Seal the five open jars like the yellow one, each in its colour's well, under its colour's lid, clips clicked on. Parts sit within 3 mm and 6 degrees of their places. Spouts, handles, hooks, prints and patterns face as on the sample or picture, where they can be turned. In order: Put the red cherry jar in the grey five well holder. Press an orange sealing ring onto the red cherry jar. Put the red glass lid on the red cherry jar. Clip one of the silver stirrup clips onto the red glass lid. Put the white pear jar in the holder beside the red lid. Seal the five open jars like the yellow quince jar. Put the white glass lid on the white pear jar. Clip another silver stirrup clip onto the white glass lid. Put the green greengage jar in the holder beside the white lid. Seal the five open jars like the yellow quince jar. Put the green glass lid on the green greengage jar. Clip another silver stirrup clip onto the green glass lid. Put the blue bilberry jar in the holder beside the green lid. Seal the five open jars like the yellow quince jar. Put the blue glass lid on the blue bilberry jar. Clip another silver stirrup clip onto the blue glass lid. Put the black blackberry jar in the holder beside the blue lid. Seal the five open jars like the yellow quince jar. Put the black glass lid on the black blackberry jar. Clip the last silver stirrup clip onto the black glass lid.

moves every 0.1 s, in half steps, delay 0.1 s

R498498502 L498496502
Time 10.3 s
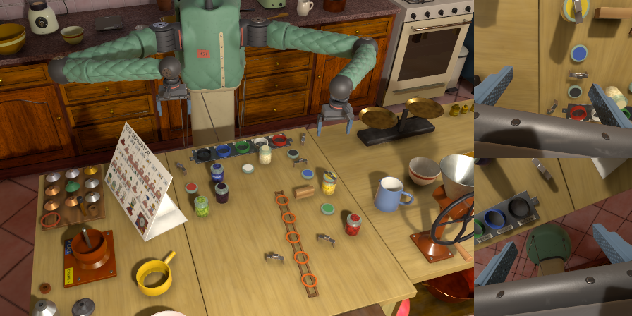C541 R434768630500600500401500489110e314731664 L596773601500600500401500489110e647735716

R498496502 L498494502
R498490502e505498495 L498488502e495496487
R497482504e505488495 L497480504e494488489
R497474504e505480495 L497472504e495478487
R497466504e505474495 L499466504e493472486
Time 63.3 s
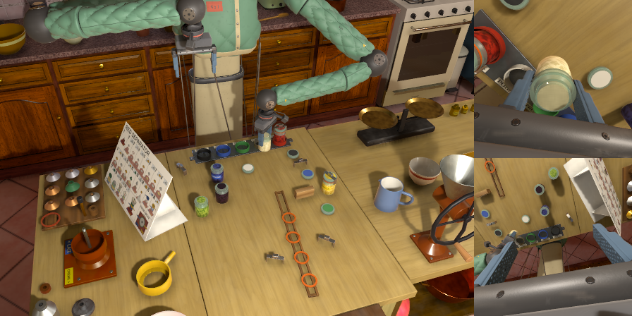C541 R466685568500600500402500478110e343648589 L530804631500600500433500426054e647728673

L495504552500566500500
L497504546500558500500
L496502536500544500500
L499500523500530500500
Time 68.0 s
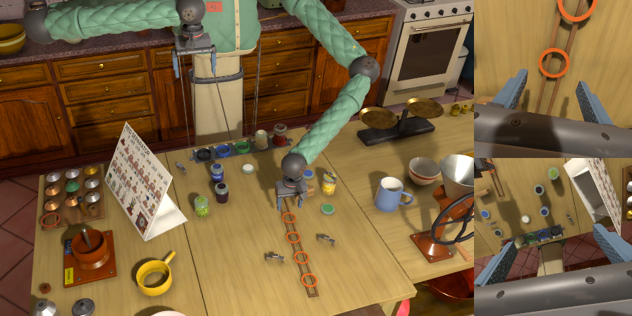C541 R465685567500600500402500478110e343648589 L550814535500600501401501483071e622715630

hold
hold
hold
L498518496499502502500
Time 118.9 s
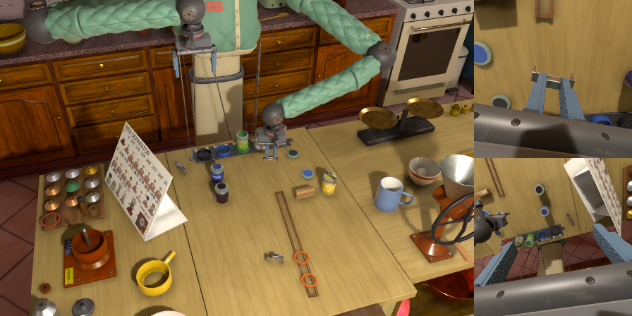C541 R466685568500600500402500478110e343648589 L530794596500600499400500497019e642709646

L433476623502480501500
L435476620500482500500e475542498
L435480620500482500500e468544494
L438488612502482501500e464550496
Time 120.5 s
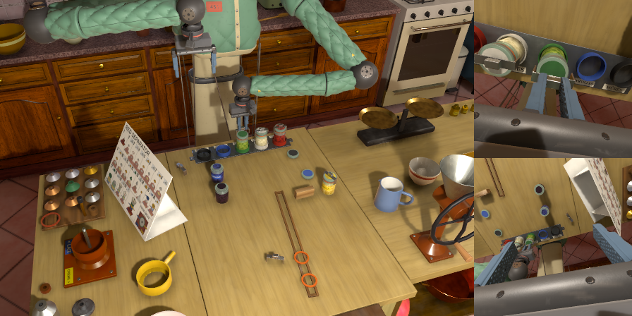C541 R465685568500600500402500478110e343648589 L505798641500600500404500473019e630731650

L503536502
L502532501e498504503
L502528501e497502501
L502530501
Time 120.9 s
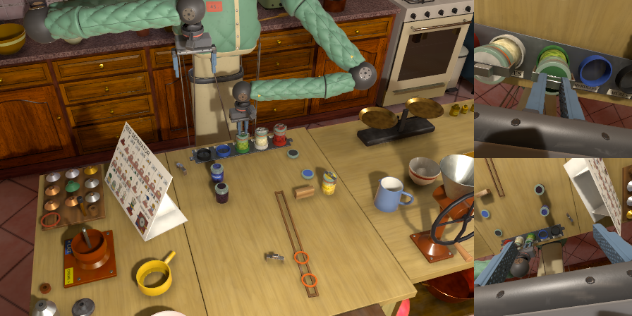C541 R465684568500600500402500478110e343648589 L505803641500600500404500473020e629732651

L503528502
L503518502
L503506502
L503494502
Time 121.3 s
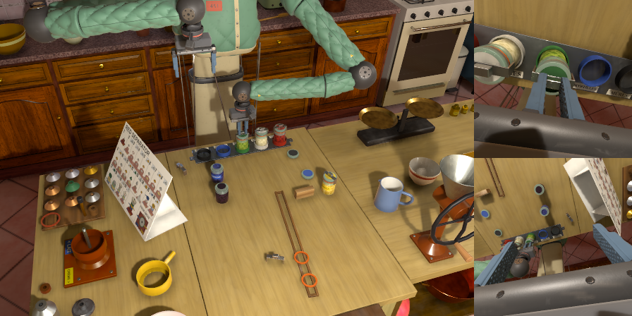C541 R465685568500600500402500478110e343648589 L505803641500600500404500473020e629732651

L502484504
L501482503
hold
hold
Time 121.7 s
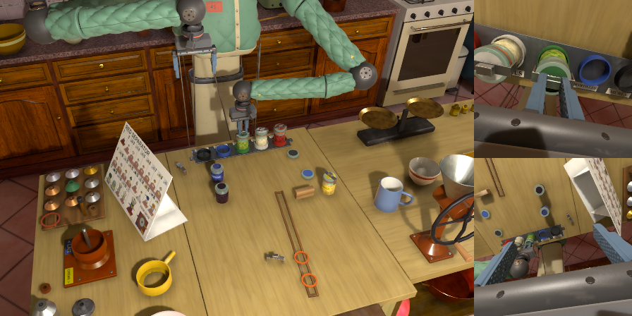C541 R466685567500600500402500478110e343648589 L505801641500600500404500473020e630732651

hold
hold
L501502503
L501506506
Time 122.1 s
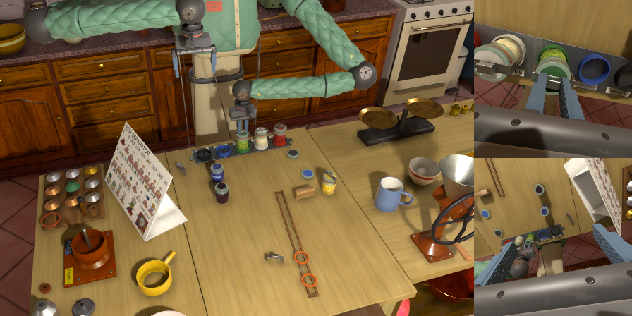C541 R465685568500600500402500478110e343648589 L505801641500600500404500473020e629732651

L501506506
L501504503
L501498503
L501498503500500500516
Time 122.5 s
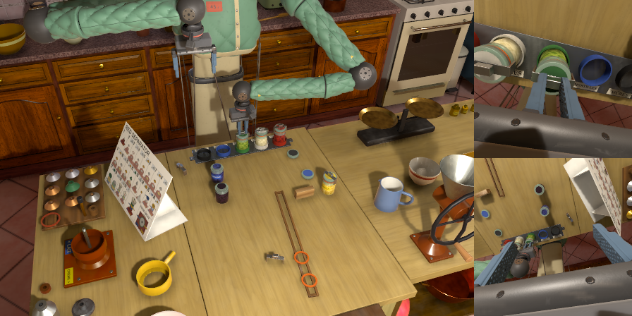C541 R465685568500600500402500478110e343648589 L505803642500600500404500473020e629733651

hold
hold
hold
hold
hold
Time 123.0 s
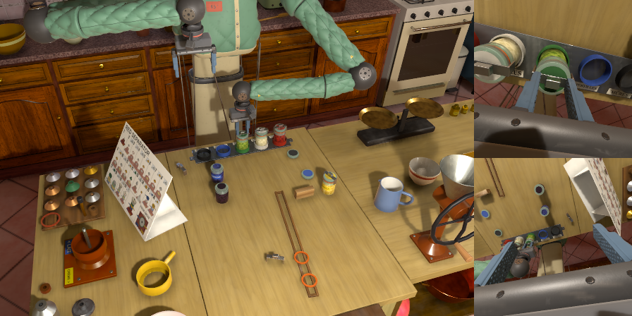C541 R465685568500600500402500478110e343648589 L505802642500600500404500473036e629733651

L502478501500502500500e501484487
L499458497500508500500e503474476
L494446487500526500500e498460458
L488448478500548500540e491448444
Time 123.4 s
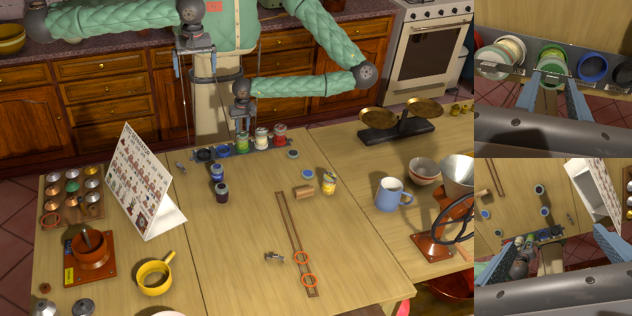C541 R465685568500600500402500478110e343648589 L505796640500600500402500481036e629729647

L482466465500564500540e483442434
L480490461500574500540e477446436
L480504461500576500536e474452441
L481506459499576502500e473448442
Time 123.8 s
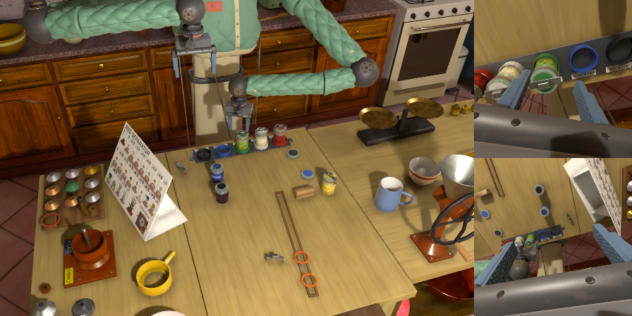C541 R465685567500600500402500478110e343648589 L500792632500600500405500531077e624718634

L481506459500578500500
L481506459500578500500
L479506458500576500500
L479506458500576500500e466450450
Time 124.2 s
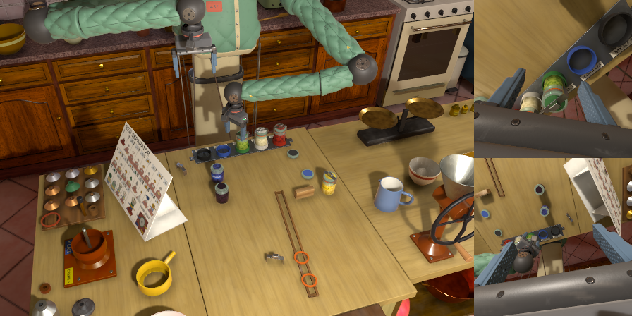C541 R465685568500600500402500478110e343648589 L496794623500600500436500577077e617708622

L481506459500576500500e465448451
L480506461499576502500e464450456
L480506461499576502500e460452458
L481506459500578500500
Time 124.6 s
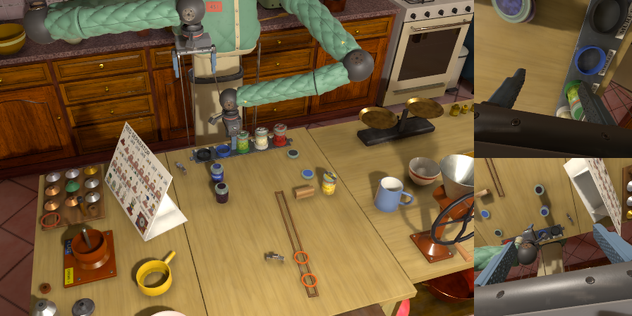C541 R465685567500600500402500478110e343648589 L492796615500600500479500598077e611700615

L481506459500578500500
L481506459500578500500
L479506458500578500500
L479506458499578502500e452460467
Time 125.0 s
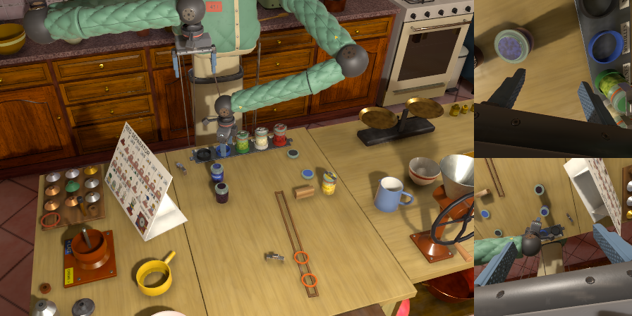C541 R465685568500600500402500478110e343648589 L487798604500600501542499591077e600689605

L482506462499576502500e453460470
L480504461500576500500
L481506459500576500500
L481506459500576500500
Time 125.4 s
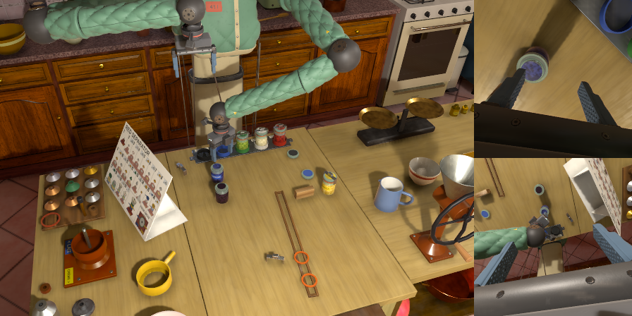C541 R465685568500600500402500478110e343648589 L483800596500600501584499555077e591681599

L482506462499572502500
L483504468499564502500e459482483
L491502477500546500500
L494500484498532499500
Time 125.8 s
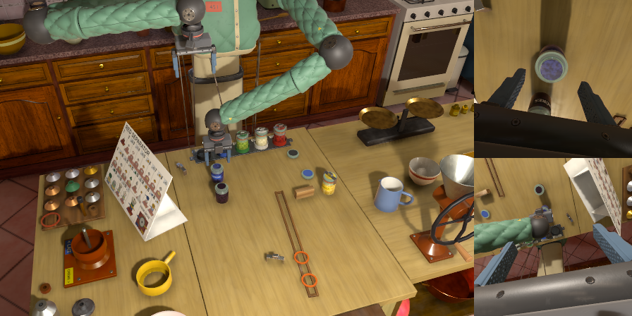C541 R465685567500600500402500478110e343648589 L479801588500600501599500512077e583676596

hold
L500498500499504502500
hold
L502498504500500500500
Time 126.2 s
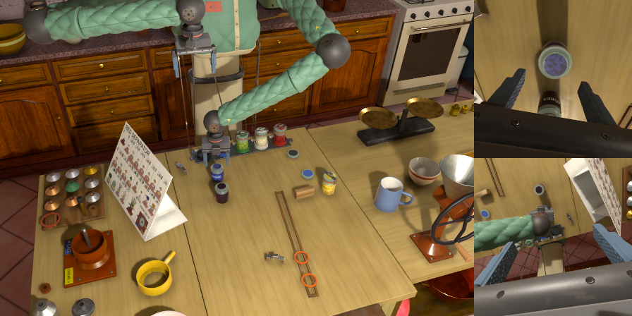C541 R465685568500600500402500478110e344648589 L478802587500600500600500506077e583675595

L502498504500502500500
L500500507500508500500
L500506512500516500500
L500514519498528499500
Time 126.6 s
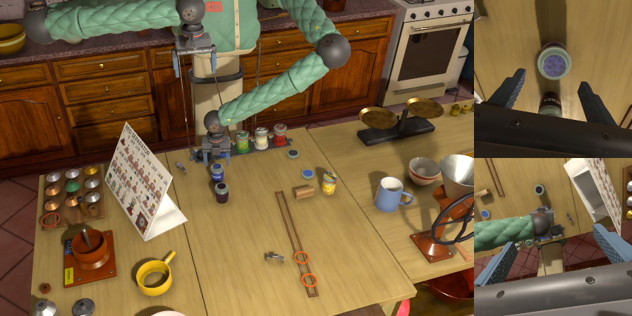C541 R465685568500600500402500478110e343648589 L478802588500600501600500499077e582675595

L500526522498534499500
L501542517500526500500
L502554508500512500500
L502550504
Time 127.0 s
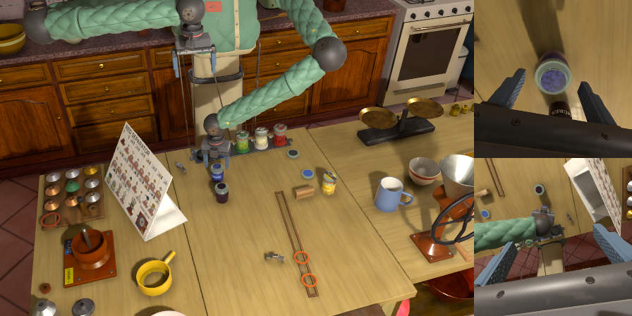C541 R465685568500600500402500478110e343648589 L478811591500600500598500482077e579680595

L502536504500500500460e497546508
L502516501499500502460e505534508
L502504504499500502460e504518505
L501496503500500500460e499508502
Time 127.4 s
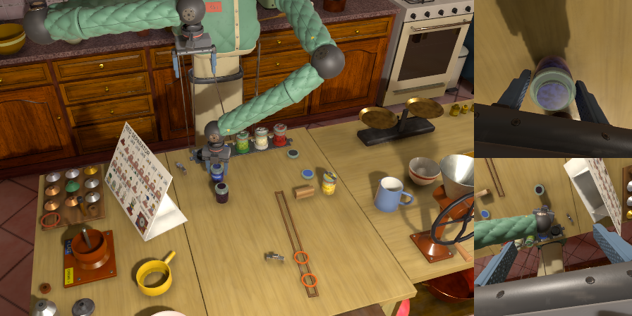C541 R465685567500600500402500478110e344648589 L478816591500600500598500482053e579686596

L501496503500500500490e497506501
L501496503500500500490
L502494504500498500490
L501482506500492500500
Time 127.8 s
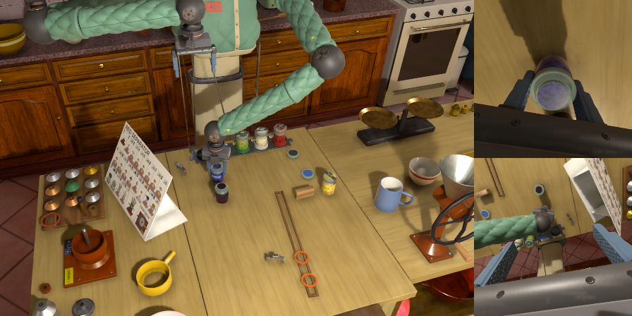C541 R465685568500600500402500478110e343648589 L478816591500600500598500482053e579686596

L502470508500484500500
L505468515500466500500
L505472522500448500500
L506480528500434500500
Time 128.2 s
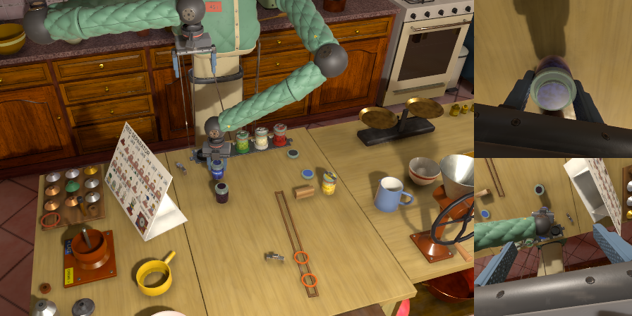C541 R465685568500600500402500478110e344648589 L479811593500600501600500505053e584686597

L506486528500430500500
L507488530500426500500e524534518
L507488530500426500500e526534519
L505488529500426500500e523538520
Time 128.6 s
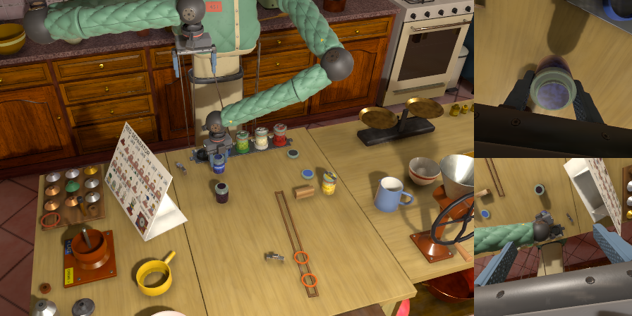C541 R465685568500600500402500478110e343648589 L480808599500600500584500555053e590692601

L507490530500426500500e525544523
L508488529498426499500e524544525
L507490530500426500500e523544527
L507490530500426500500e523542527
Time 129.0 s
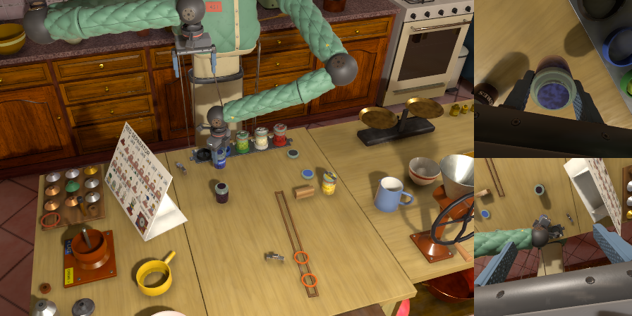C541 R465685568500600500402500478110e343648589 L481807604500600500544500590053e596701607

L505488529500426500500e522544528
L505490529500428500500e522544528
L505490529500428500500e521544530
L507490530500426500500e522546533
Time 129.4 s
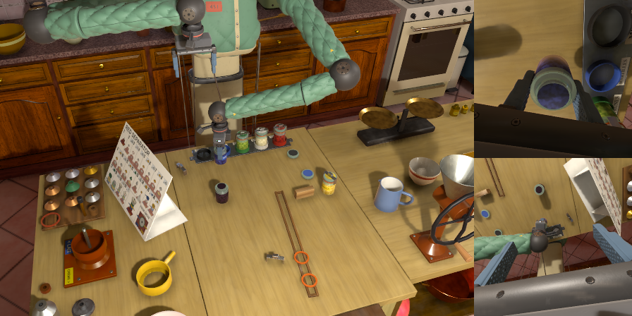C541 R465685568500600500402500478110e343648589 L482805610500600500491500600053e601710613

L508490529500426500500e521546535
L506488528500428500500e518546535
L506488528500426500500e517546537
L507490530500426500500e514548537
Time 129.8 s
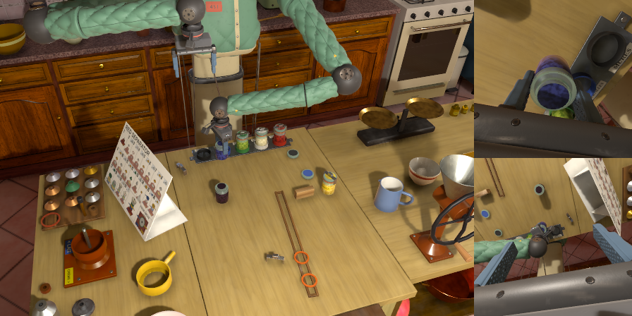C541 R465685568500600500402500478110e343648589 L483803616500600500441500581053e605720621

L507490530500428500500e513548539
L506490528498428499500e513546539
L505488529500426500500e511546543
L507490530500426500500e511548545
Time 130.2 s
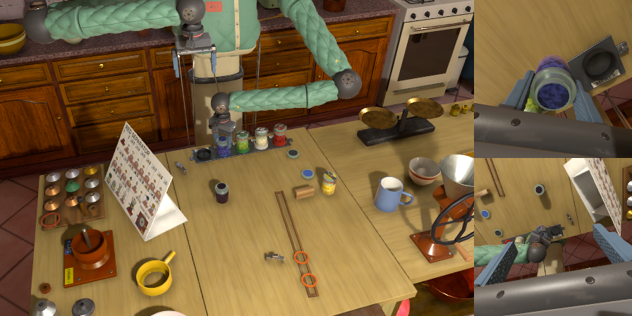C541 R465685568500600500402500478110e343648589 L484802621500600500408500540053e608730630

L507490530500426500500e511548545
L505490529498426499500e508546543
L505490529498426499500e504546545
L506498528500432500500e505544548
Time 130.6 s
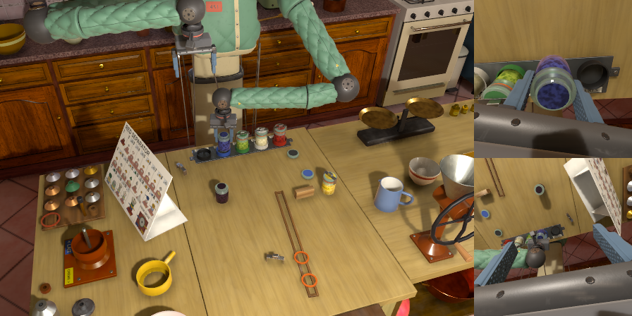C541 R465685568500600500402500478110e343648589 L485800626500600500400500493053e610738637

L507508523500442500500e504542545
L504520517500460500500e502532534
L502526511499478502500
L501518506
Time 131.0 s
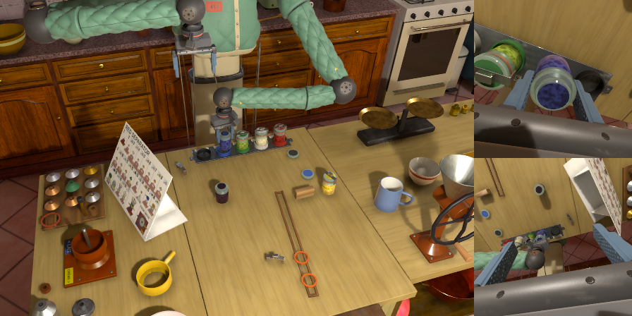C541 R465685568500600500402500478110e343648589 L486803630500600500409500458053e610747646

hold
L502496501498500499500
hold
hold
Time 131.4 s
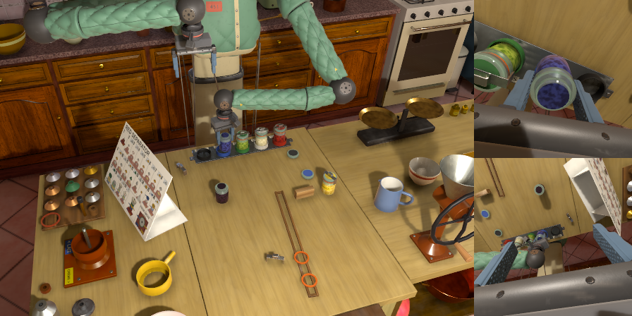C541 R465685567500600500402500478110e343648589 L486805630500600500410500456053e610748648

L494502517500502500500
L489510529500504500500
L489524529
L493532519500502500500
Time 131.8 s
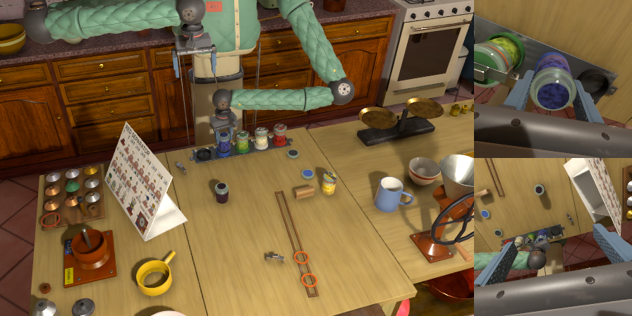C541 R465685568500600500402500478110e343648589 L484808634500600500409500458053e609751650

L497532512
L500526504e497502501
L502516501
L502506501500500500509
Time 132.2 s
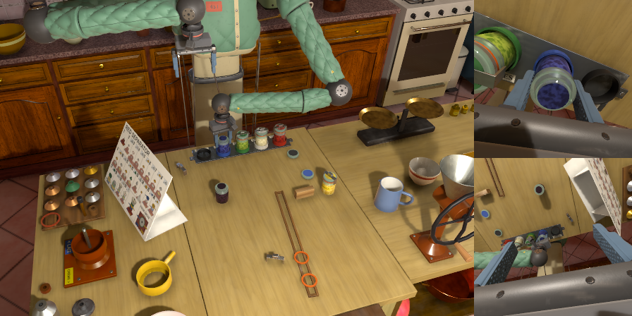C541 R465685568500600500402500478110e343648589 L483814635500600500409500458053e608752651

hold
L501498503500500500518
hold
hold
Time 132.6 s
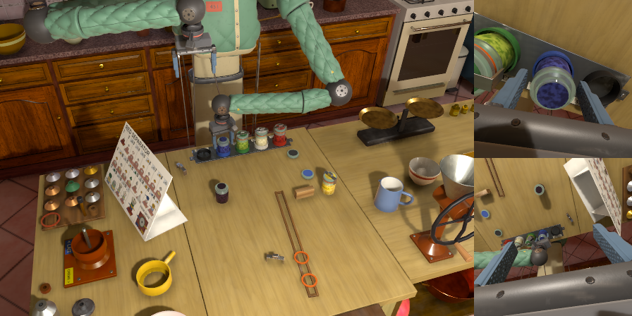C541 R465685568500600500402500478110e343648589 L483815635500600500409500458071e607752651

hold
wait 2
L503478502
L503454502
L502424501e503478476
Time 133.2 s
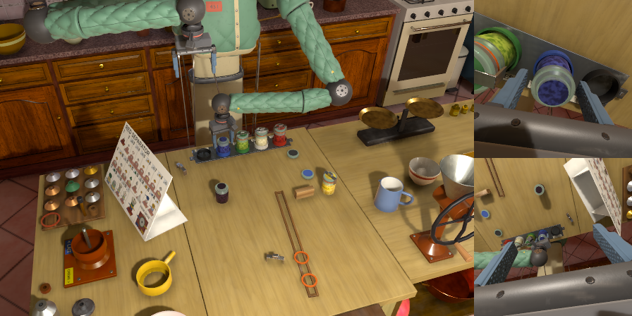C541 R465685568500600500402500478110e343648589 L484811635500600500409500458071e608752651

L508406498e509468470
L541418484e540458485
L581444466500498500500e574446507
L609476456500496500500e596440528
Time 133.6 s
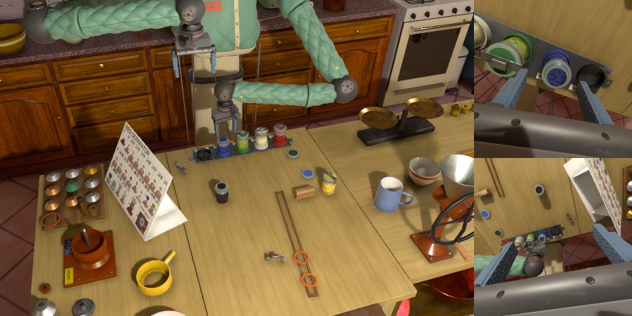C541 R465685568500600500402500478110e343648589 L492795631500600500409500458071e616743648

L618500452500494500500e597442541
L604526460e578458545
L584542466500498500500e555472540
L549546479e527488524
